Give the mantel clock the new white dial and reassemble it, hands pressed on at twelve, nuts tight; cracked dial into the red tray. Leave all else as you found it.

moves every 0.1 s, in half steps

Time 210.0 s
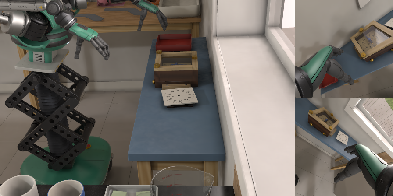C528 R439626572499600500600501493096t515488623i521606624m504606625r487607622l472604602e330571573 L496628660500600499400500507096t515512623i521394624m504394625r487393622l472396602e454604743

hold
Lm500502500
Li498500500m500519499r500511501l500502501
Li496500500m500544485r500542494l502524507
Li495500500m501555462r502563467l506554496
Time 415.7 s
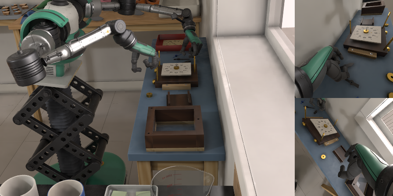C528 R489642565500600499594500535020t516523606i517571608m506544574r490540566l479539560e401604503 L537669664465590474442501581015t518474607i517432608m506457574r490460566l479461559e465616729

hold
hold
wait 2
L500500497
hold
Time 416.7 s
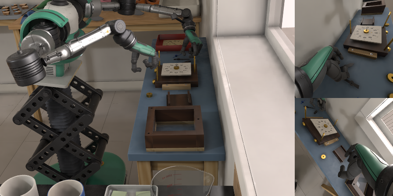C528 R489642565500600499594500535020t516523606i517571608m506544574r490540566l479539560e401604503 L537670664465590474442500581015t518474607i517432608m506457574r490460566l479461559e465617728

L500534500
L500524500
L500520500
L500516500
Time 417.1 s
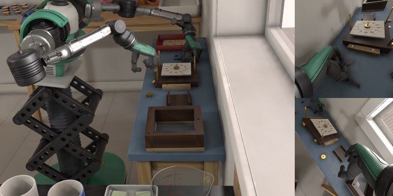C528 R489642565500600499594500535020t516523606i517571608m506544574r490540566l479539560e401604503 L537676664465590474441500581015t518474607i517432608m506457574r490460566l479461559e465620727

L500510500
hold
Lt499501500
Lt498501500
Lt499497500i500502500
Lt499495501i500504501
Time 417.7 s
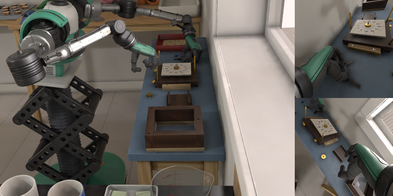C528 R489642565500600499594500535020t516523606i517571608m506544574r490540566l479539560e401604503 L538677664465590474441501581015t518475606i517432607m506457574r490460566l479461559e465620727

Lt499495500
Li500505500
Lt499498500i500505500
Lt500498500i501505500
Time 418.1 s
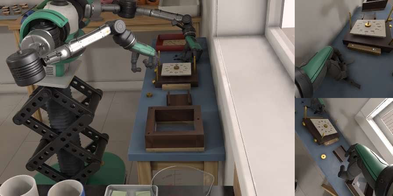C528 R489642565500600499594500535020t516523606i517571608m506544574r490540566l479539560e401604503 L538677664465590474441501581008t518470606i518437608m507457574r490460566l479461559e465620727

Lt500498500i501505500
Lt500497500i501505500
Li500502500
Lt499498499i500502499m500500499
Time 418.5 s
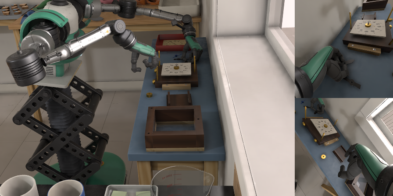C528 R489642565500600499594500535020t516523606i517571608m506544574r490540566l479539560e401604503 L538677664465590474441501581005t518469606i519441608m507457574r490460566l479461559e465620727

Lt500495497i501505497m500500497r500500498l500500498
Lt500493497i501507496r500500497l501500497
Lm500500497
Lt500494497m500500497r500500497l501499497
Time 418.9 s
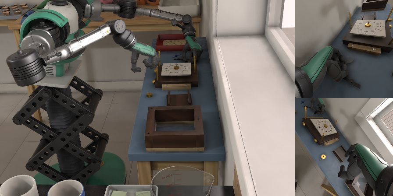C528 R489642565500600499594500535020t516523606i517571608m506544574r490540566l479539560e401604503 L538677664465590474441501581004t518468606i518440608m507457571r490460563l479461557e465620727

Lm500500497r500500497
hold
Lm500500497r500500497l500500498
L498502501
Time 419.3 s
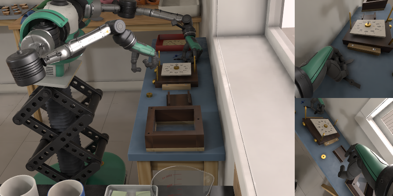C528 R489642565500600499594500535020t516523606i517571608m506544574r490540566l479539560e401604503 L538677664465590474442501581004t518468606i518440608m507456567r491460559l479460554e465620727

L498488501
L497472500m500500497r499499498l500499498
L496460498501502492500t499495497i501507497e493476516
L492462499504506483500t499498498i501504498m500499498
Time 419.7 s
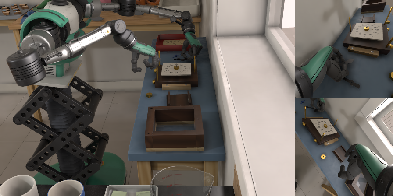C528 R489642565500600499594500535020t516523606i517571608m506544574r490540566l479539560e401604503 L537671664468592475442502582004t518468606i518440608m507456564r490459557l479459552e465618729

L487472500508508475500t500499498r500498499
L484484500508510470500r500498500
L484488500509510467500m500500501l500500501
L483490499507510465500
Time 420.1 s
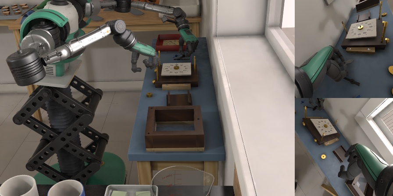C528 R489642565500600499594500535020t516523606i517571608m506544574r490540566l479539560e401604503 L535668664488598483449509586005t518468606i518440608m507456564r490458557l478459552e459614736

L483492499509510464500
L483492499510510465500
L483490499510510465500
L483492499510510465500
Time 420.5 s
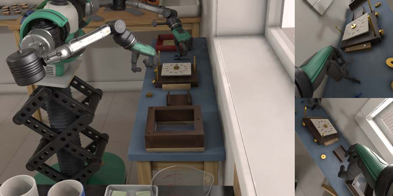C528 R489642565500600499594500535020t516523606i517571608m506544574r490540566l479539560e401604503 L532666664513599490459515590005t518468606i518440608m507456564r490458557l478459553e453613742

L483492499509510464500e471488524
L483492499507512465500
L484494500509512467500
L484494500510510465500
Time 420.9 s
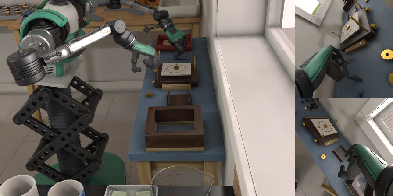C528 R489642565500600499594500535020t516523606i517571608m506544574r490540566l479539560e401604503 L530665664537593494471518594005t518468606i518440608m507456564r490458557l478459553e447611747

L483494499510510465500
L482494500510510465500
L483496501510510465500
L484496500509510464500
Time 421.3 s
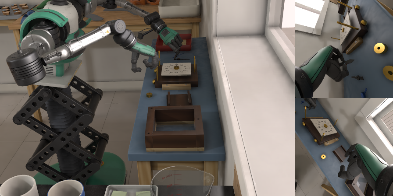C528 R489642565500600499594500535020t516523606i517571608m506544574r490540566l479539560e401604503 L527663664560580497482517597005t518468606i518440608m507456564r490458557l478459553e441611750

L484496500509510464500
L484496500510510465500
L486494502510510465500
L487494500509510464500
